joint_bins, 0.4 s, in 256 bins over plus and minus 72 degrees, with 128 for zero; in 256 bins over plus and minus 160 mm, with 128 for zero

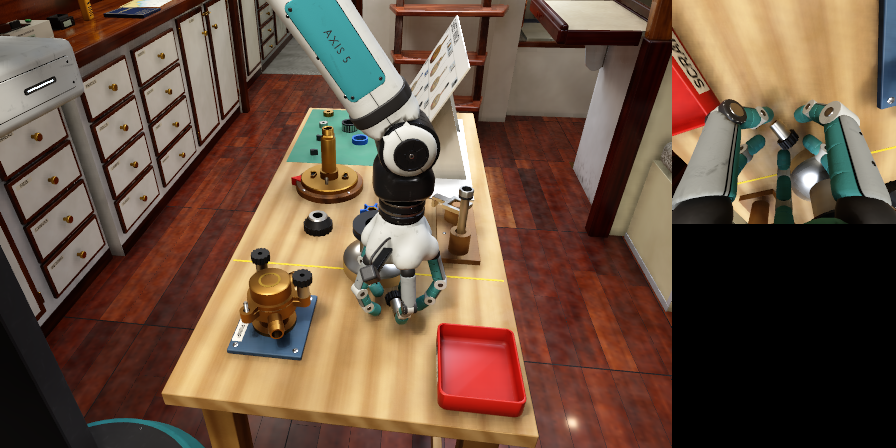R joints -16 64 82 0 34 -96, 631 165 22, 0 0 -100, -38 93 0, 51, tips 0 -34 147, 32 -10 147, 20 27 147, -20 27 147, -32 -10 147. Torso joints 864. Base. Camera 685 -391 529, -20 80 -56, 97 23 -2

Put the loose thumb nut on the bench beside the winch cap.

128 129 128 128 128 128 74 128 131 128 126 129 128 125 126 128 130 125 128 131 129 128 128 128 128 128
